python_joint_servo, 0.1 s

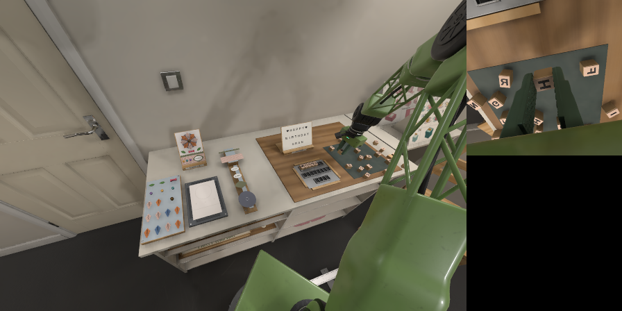R joints -3 39 105 0 36 42, 840 45 68, 1 0 -100, 62 78 1, 23. Torso joints 565. Base. Camera 8 236 687, 59 36 -73, 52 -85 0
arm.servo_j([-0.057, 0.680, 1.827, 0.001, 0.627, 0.730])
arm.gripper.move(0.023)
torso.move(0.565)
base.move(0.000, 0.000, 0.000)

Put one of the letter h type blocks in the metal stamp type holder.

arm.servo_j([-0.072, 0.672, 1.852, -0.004, 0.619, 0.400])
arm.gripper.move(0.000)
